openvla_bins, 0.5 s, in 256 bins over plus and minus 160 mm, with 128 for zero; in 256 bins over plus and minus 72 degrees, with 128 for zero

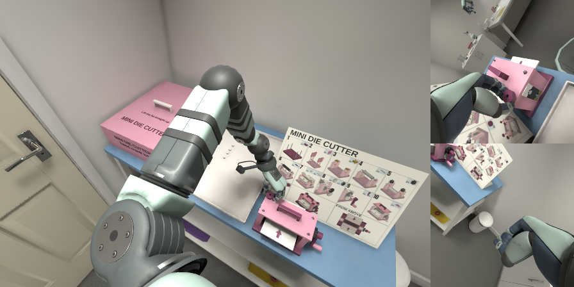R 516 511 214, 0 70 71, 55 -59 58, 0, tips 18 37 68, 15 38 104, 5 37 62, -9 34 56. L 199 180 706, 2 69 73, -69 -51 51, 16, tips 13 -24 104, 20 -56 106, 5 -49 104, -8 -34 54. Base. Head 54 46. Camera 754, 0 -70 -72

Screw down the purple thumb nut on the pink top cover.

128 128 128 128 128 128 0 128 128 128 128 128 128 128 128 128 128 128 128 129 128 127 128 163 165 0 127 128 128 128 129 128 128 128 129 128 128 126 128 128 128 128 128
